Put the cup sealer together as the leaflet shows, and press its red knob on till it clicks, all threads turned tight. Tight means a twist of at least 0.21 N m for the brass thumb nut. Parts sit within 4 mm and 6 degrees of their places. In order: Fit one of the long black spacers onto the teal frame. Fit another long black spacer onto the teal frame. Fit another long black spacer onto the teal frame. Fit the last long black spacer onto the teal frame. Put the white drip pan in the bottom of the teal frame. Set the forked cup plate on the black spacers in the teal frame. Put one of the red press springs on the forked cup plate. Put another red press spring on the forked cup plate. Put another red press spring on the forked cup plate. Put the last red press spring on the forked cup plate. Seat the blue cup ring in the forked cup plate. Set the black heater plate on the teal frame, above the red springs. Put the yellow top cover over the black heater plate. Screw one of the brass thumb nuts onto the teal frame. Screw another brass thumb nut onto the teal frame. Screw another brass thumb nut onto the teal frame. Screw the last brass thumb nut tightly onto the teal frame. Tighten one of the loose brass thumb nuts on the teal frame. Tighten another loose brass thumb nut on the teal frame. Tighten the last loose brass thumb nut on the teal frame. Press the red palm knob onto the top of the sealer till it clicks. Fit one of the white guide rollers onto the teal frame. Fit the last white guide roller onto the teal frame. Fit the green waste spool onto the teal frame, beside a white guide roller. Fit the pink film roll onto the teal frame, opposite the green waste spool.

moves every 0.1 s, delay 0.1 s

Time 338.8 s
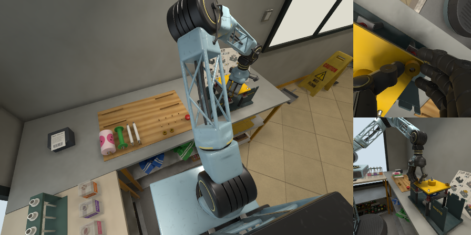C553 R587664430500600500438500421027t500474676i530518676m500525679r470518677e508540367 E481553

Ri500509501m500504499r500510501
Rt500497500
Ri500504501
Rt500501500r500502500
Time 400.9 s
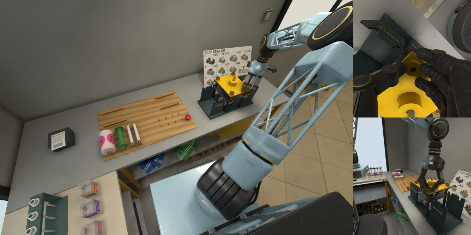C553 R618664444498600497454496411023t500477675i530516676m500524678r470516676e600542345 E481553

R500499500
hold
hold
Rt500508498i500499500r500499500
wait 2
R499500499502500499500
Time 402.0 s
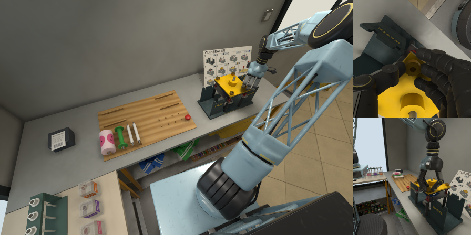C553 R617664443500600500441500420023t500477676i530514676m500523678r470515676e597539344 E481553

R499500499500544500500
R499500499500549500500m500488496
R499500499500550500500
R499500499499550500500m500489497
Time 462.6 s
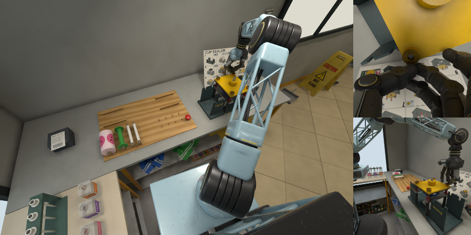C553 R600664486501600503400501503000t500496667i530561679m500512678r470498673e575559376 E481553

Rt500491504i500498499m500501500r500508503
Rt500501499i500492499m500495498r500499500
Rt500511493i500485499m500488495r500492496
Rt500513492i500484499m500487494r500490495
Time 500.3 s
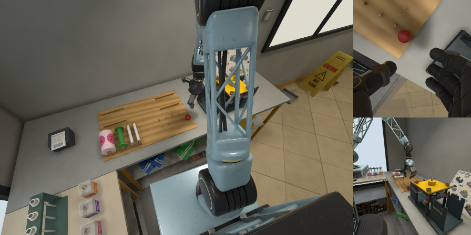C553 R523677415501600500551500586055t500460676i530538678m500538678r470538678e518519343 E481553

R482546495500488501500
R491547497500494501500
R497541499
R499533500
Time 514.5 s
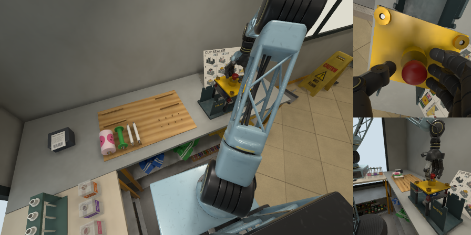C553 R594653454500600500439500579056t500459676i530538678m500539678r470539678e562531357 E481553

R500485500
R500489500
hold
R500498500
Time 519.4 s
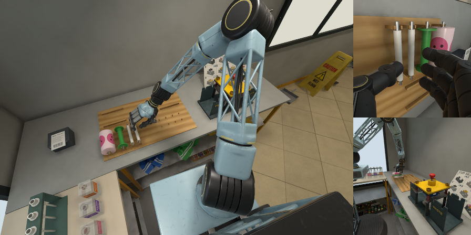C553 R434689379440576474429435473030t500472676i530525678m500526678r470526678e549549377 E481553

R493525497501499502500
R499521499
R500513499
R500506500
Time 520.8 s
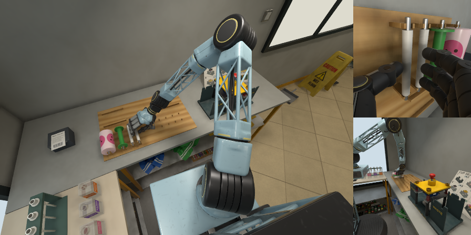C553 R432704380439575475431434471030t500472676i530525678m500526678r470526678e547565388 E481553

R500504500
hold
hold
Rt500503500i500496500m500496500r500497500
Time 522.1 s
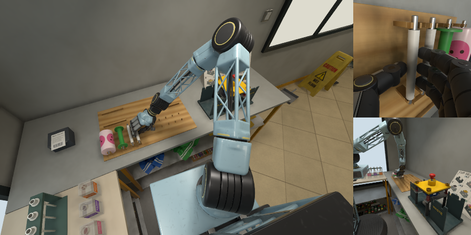C553 R432706380439575475431434471015t500479676i530517679m500517679r470517679e547565388 E481553

Rt500508496
Rt500508497
Rr500497499
hold
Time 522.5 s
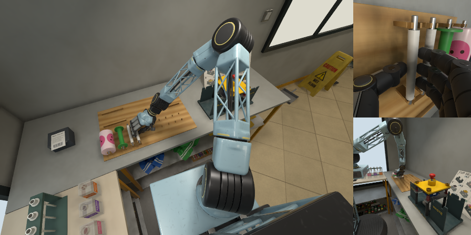C553 R432706380439575475431434471013t500480675i530517678m500517678r470517678e547565388 E481553

hold
R500494500
R501486501
R501474501e501476486
R503467501e499468480
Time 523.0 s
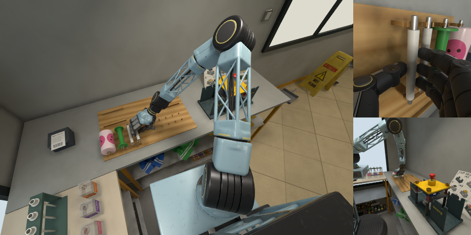C553 R432701380439575475431434471013t500480675i530517678m500517678r470517678e548561385 E481553

R508470504501500497500e494463476
R516478507502500494500e489462474
R525486511504500491500
R531490514505500488500
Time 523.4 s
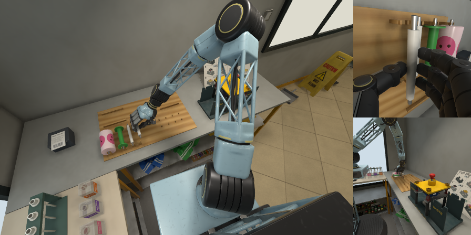C553 R438691383445580478426440469013t500480675i530517678m500517678r470517678e544545375 E481553

R534491516505500486500
R534491517506500486500
R535491517506500486500
R535491517506500486500
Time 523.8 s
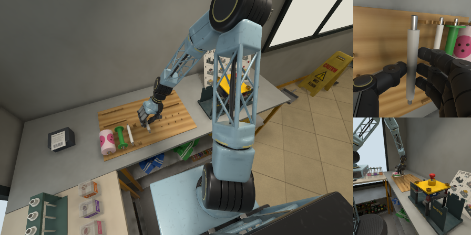C553 R453688390460590485416457465013t500480675i530517678m500517678r470517678e534531361 E481553

R535491517506499486500
R535492517506499485500
R535492517506500485500
R534492517506500485500
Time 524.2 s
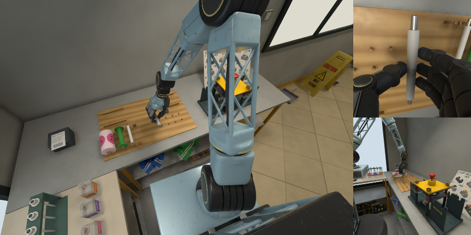C553 R467685397478597492410477462013t500480675i530517678m500517678r470517678e524523351 E481553

R535492517506500485500
R535492516506500485500
R535493516506500486500
R535493517506499486500
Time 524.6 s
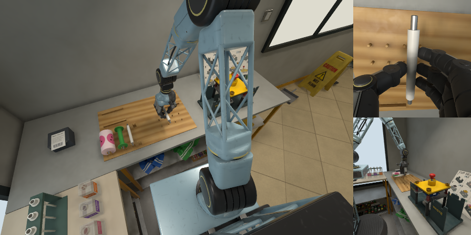C553 R482681404497600500408497462013t500480675i530517678m500517678r470517678e517519344 E481553

R535493517506499485500
R534492517506500485500
R534492517506500485500
R535493517506500485500e476501492
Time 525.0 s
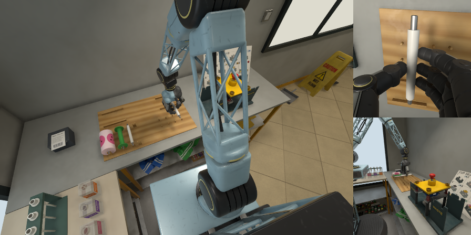C553 R497678411516598508409518462013t500480675i530517678m500517678r470517678e510519340 E481553

R535493517507500485500
R534493516507500486500
R535493516506499486500
R536493517506499485500
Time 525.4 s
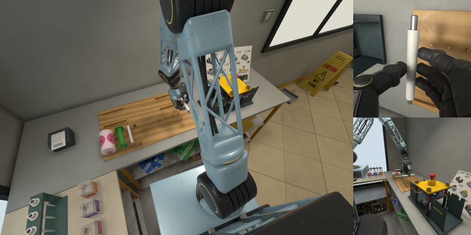C553 R511675417534593516414537464013t500480675i530517678m500517678r470517678e502519338 E481553

R535493517506500485500
R534494517506500485500
R535494517506500485500
R535494517506499485500
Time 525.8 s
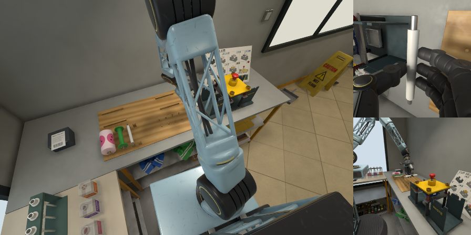C553 R526672424551583522424556468013t500480675i530517678m500517678r470517678e494523339 E481553

R534493517506499486500
R535494516506499486500
R536494517506500485500
R535494517506500485500
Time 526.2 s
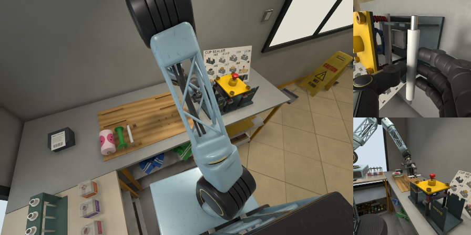C553 R541669431566570528436572473013t500480675i530517678m500517679r470517678e485529343 E481553

R535494517506500485500
R535494516506499486500
R535495516506499486500
R532495516506499487500
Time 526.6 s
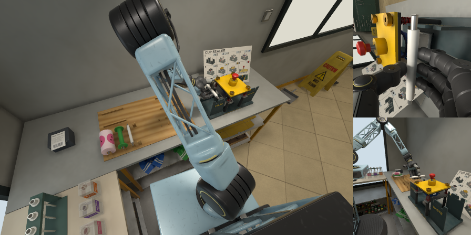C553 R556666438578554533451584479013t500480675i530517678m500517679r470517678e475539348 E481553

R528498514505500488500
R523503511504500490500
R516512507502499493500
R508519504501499496500
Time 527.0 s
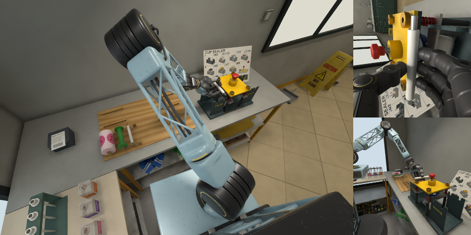C553 R566667442584541536462591484013t500480675i530517678m500517679r470517678e467552354 E481553

R503519501
R501514500
hold
R500502500
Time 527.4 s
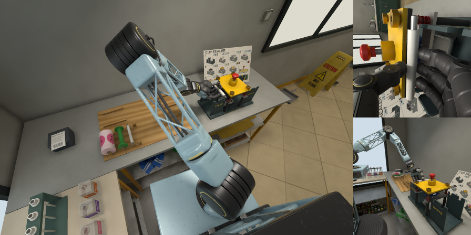C553 R567673443584539536464592484013t500480675i530517678m500517679r470517678e463558358 E481553

hold
hold
R502502500502500500500
R503504500502499500500e490511500
hold
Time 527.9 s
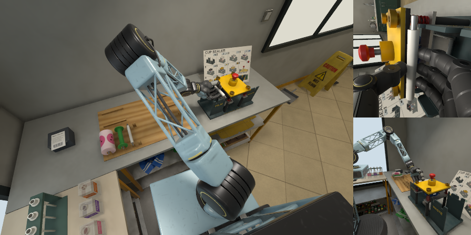C553 R567674443584539537464592485013t500480675i530517678m500517679r470517678e462560358 E481553

R500501500501500500500
hold
hold
hold
R500501500
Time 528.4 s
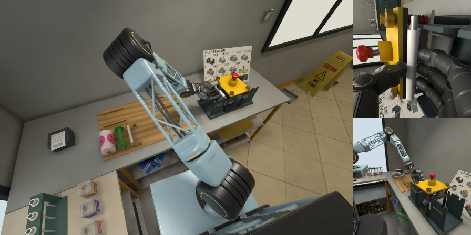C553 R567675443584539538464592486013t500480675i530517678m500517679r470517678e461562358 E481553

R500504500
R500506501
R501506500
R501505500
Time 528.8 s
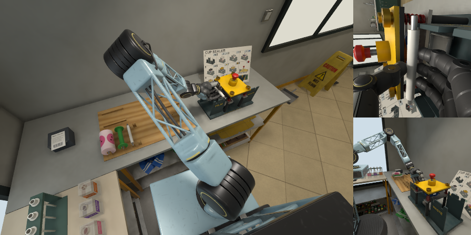C553 R567677443584539538464592486013t500480675i530517678m500517679r470517678e460563359 E481553

R501505500
R501505501
R502506500
R501506500
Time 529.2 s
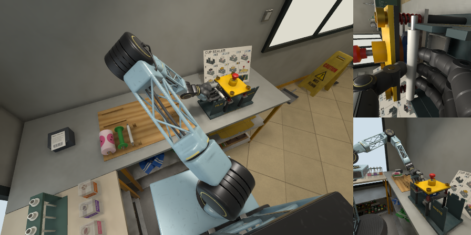C553 R568679444584539538464592486013t500480675i530517678m500517679r470517678e460566360 E481553

R500506500
R500505500
R500505500
R500505500
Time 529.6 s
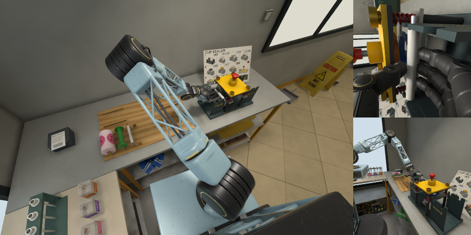C553 R568681444584539538464592486013t500480675i530517678m500517679r470517678e459568361 E481553

R500505500
R500500500
hold
hold
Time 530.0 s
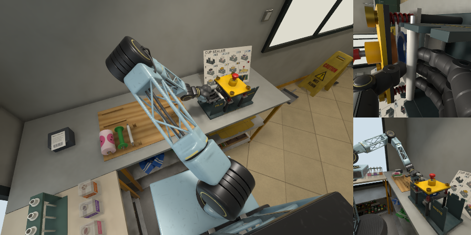C553 R568682444584539538464592486013t500479675i530516678m500516678r470517678e459569361 E481553

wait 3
Rt500507498
Rt500503499i500498499m500498499r500499499
Rt500499500i500501500m500501500r500501500
hold
Rt500499500i500501500r500501500
Rt500499500i500501500m500501500r500501500
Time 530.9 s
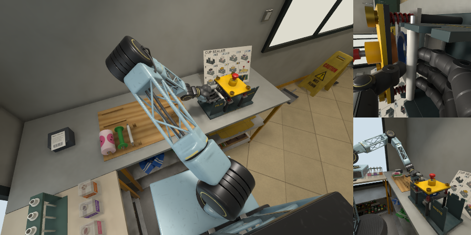C553 R568682444584539538464592486017t500477676i530518678m500518679r470518678e459568361 E481553

Rt500498500i500502500m500502500r500502500
Rt500496500i500504500m500504500r500504500
Ri500504500m500504500
Rt500498500i500504500m500505500r500503500
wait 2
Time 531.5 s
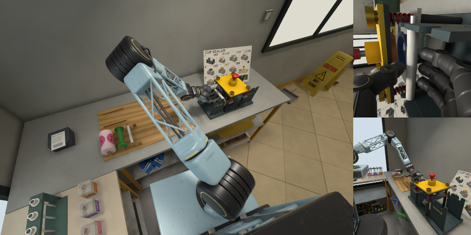C553 R568682444584539538464592486025t500474676i530522678m500523679r470522678e459568361 E481553

hold
Rm500500499r500501500
hold
R497498498
R492496496
R486494494
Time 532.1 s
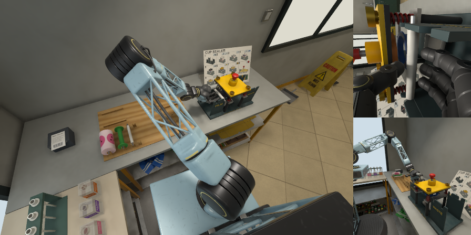C553 R566681443584539538464592486026t500474676i530523678m500524678r470523678e458567360 E481553

R482492492
R483492492
R487494494
R494497497
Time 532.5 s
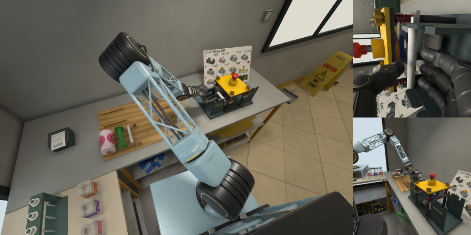C553 R560678440584539538464592486026t500474676i530523678m500524678r470523678e457563355 E481553

hold
hold
hold
R499500501
R498500500500499500500
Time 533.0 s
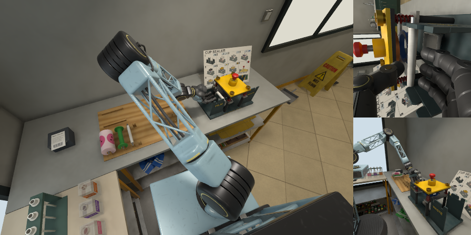C553 R559678440584539538464592486026t500474676i530523678m500524678r470523678e457562355 E481553

R499500500 B500500499
B500500498
R499500500 B500500496
R498500500 B500500496
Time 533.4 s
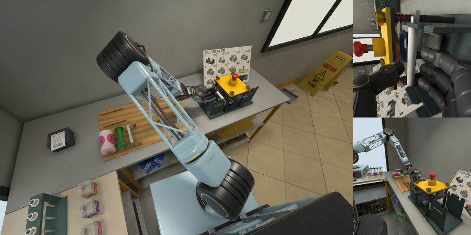C553 R559678440584539538464592486026t500474676i530523678m500524678r470523678e457563354 E481553

R497500500 B500500495
R496500501 B500500495
R495500501500499500500 B500500494
R494500501 B500500494
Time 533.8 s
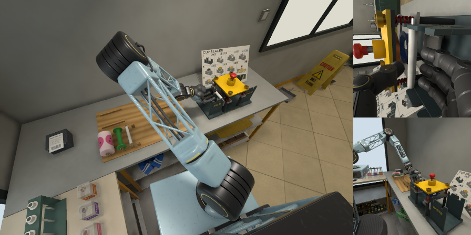C553 R557678440584539539464592485026t500474676i530523678m500524678r470523678e456562354 E481553

R493499500500499500500 B500500493
R493500501500499500500 B500500492
R492500501500498500500 B500500491
R491500501500498500500 B500500491
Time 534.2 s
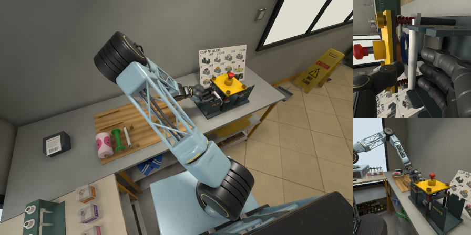C553 R554678440583539540464592485026t500474676i530523678m500524678r470523678e455562353 E481553

R490500500500498500500 B500500491
R489500500500498500500 B500500490
R488500500500498500500 B500500489
R488500501500498500500 B500500488
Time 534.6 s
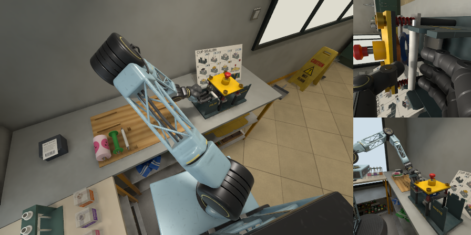C553 R549678441582539543465592484026t500474676i530523678m500524678r470523678e453562350 E481553

R488500501500498500500 B500500487
R486500501500498500500 B500500487
R484500500500498500500 B500500487
R483500500500497500500 B500500486
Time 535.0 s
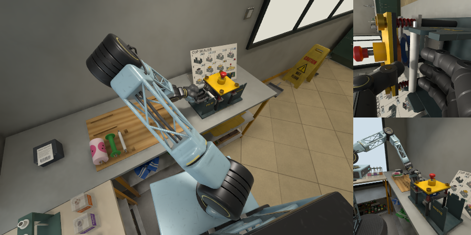C553 R543678441581539545465592483026t500474676i530523678m500524678r470523678e452561348 E481553

R484500500500497500500 B500500485
R484500500500497500500 B500500484
R483500500500497500500 B500500484
R482500499500497500500 B500500483
